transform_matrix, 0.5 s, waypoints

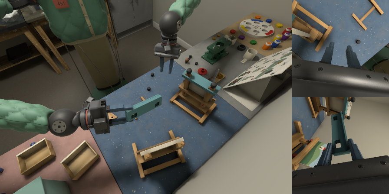R 806 82 260, 18 97 -14, -38 20 90, 41. L 612 328 185, 27 -15 -95, -69 -71 -9, 32. Camera 1037 70 691, -52 17 -83, 38 92 -4
right matrix: -0.907 -0.380 0.180 0.806 0.111 0.197 0.974 0.082 -0.406 0.904 -0.136 0.260; gripper: 0.041
left matrix: 0.668 -0.694 0.267 0.612 -0.684 -0.714 -0.145 0.328 0.292 -0.085 -0.953 0.185; gripper: 0.032

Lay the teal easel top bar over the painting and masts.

right matrix: -0.558 -0.807 0.195 0.890 0.245 0.065 0.967 0.081 -0.793 0.587 0.162 0.307; gripper: 0.030
left matrix: 0.668 -0.695 0.266 0.612 -0.685 -0.714 -0.145 0.327 0.291 -0.086 -0.953 0.185
